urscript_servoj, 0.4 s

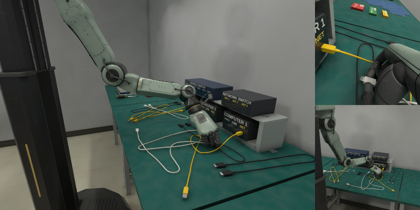R joints 5 21 60 -37 -61 102, 693 -150 799, 35 5 -93, 6 -100 -3, 2, tips 20 41 128, 24 70 131, 8 54 76, -13 52 67. Torso joints 758. Base. Camera 392 -838 1211, 6 95 -30, 100 -7 -2
servoj([0.0803, 0.3585, 1.0417, -0.6533, -1.0600, 1.7849])
rq_move(251)
set_thumb([0.020, 0.041, 0.128])
set_index([0.024, 0.070, 0.131])
set_middle([0.008, 0.054, 0.076])
set_ring([-0.013, 0.052, 0.067])
set_torso([0.758])
set_base([0.000, 0.000, 0.0000])

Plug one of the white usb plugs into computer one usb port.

servoj([0.0806, 0.3580, 1.0411, -0.6524, -1.0592, 1.7856])
rq_move(233)
set_thumb([0.022, 0.035, 0.129])
set_index([0.023, 0.077, 0.130])
set_middle([0.008, 0.052, 0.088])
set_ring([-0.013, 0.050, 0.078])
